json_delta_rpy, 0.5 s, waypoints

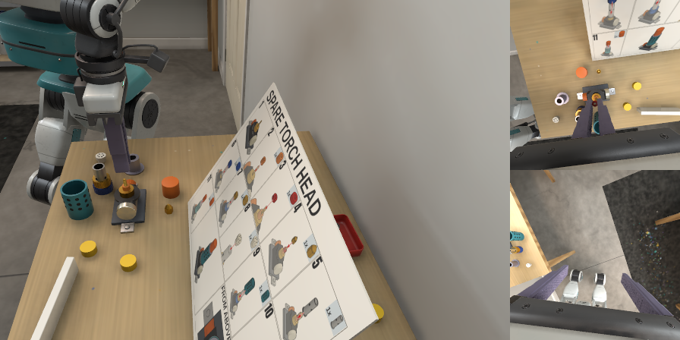R 439 -30 279, 0 0 -100, 0 -100 0, 128. L 434 458 112, -1 0 -100, 88 48 -1, 13. Base. Camera 880 829 547, -75 -21 -63, -32 95 6

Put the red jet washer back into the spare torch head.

{"right": {"position": {"x": -0.1, "y": 0.2, "z": 0.0}, "rotation": {"roll": 0.0, "pitch": 0.1, "yaw": 0.0}}, "left": {"position": {"x": 3.4, "y": 0.1, "z": -17.3}, "rotation": {"roll": 0.0, "pitch": -0.5, "yaw": 0.0}, "grip": 0.00}, "base": {"forward": 0.0, "left": -0.1, "turn_left": 0.0}}
